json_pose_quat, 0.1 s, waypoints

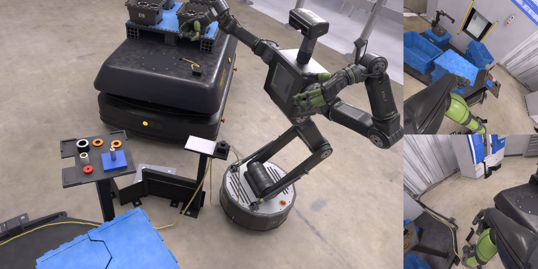R 522 -277 1214, 54 47 -70, 52 -84 -16, 35, tips 15 12 113, 15 81 112, 6 44 74, -10 40 67, -21 39 60. L 336 379 1340, 57 -70 -43, -65 -70 28, 96, tips 15 12 123, 21 -106 124, 4 -106 125, -13 -107 122, -28 -104 102. Base. Camera 967 1032 1840, -31 -68 -67, -94 33 10
{"right": {"position": [0.522, -0.277, 1.214], "rotation": [0.178, -0.893, -0.225, -0.347], "gripper": 0.035, "thumb": [0.015, 0.012, 0.113], "index": [0.015, 0.081, 0.112], "middle": [0.006, 0.044, 0.074], "ring": [-0.010, 0.040, 0.067], "little": [-0.021, 0.039, 0.060]}, "left": {"position": [0.336, 0.379, 1.340], "rotation": [0.303, 0.810, -0.239, 0.441], "gripper": 0.096, "thumb": [0.015, 0.012, 0.123], "index": [0.021, -0.106, 0.124], "middle": [0.004, -0.106, 0.125], "ring": [-0.013, -0.107, 0.122], "little": [-0.028, -0.104, 0.102]}, "base": [0.000, 0.000, 0.000]}

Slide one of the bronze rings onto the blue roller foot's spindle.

{"right": {"position": [0.554, -0.277, 1.144], "rotation": [0.107, -0.923, -0.258, -0.266], "gripper": 0.024, "thumb": [0.016, 0.021, 0.113], "index": [0.016, 0.072, 0.109], "middle": [0.006, 0.044, 0.072], "ring": [-0.010, 0.040, 0.063], "little": [-0.021, 0.039, 0.058]}}
